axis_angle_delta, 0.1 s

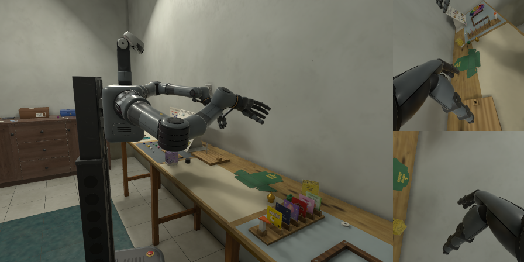R 649 -235 357, 75 -45 -48, 57 81 13, 96, tips 17 -13 122, 29 106 123, 6 107 125, -18 107 121. L 551 166 251, 0 0 -100, -62 78 0, 96, tips 17 13 122, 29 -106 123, 6 -107 125, -18 -107 121. Base. Camera 110 -1161 518, 24 95 -21, 97 -24 2

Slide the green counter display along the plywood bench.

right position: -1.4 -0.4 -3.7; rotation: 0.71 0.59 -0.40 23.5; thumb: 0.0 0.0 0.0; index: 0.0 0.0 0.0; middle: 0.0 0.0 0.0; ring: 0.0 0.0 0.0
left position: 0.0 0.0 0.0; rotation: 0.08 0.74 0.67 0.2; thumb: 0.0 0.0 0.0; index: 0.0 0.0 0.0; middle: 0.0 0.0 0.0; ring: 0.1 0.1 0.0
base: 0.0 0.0 0.0
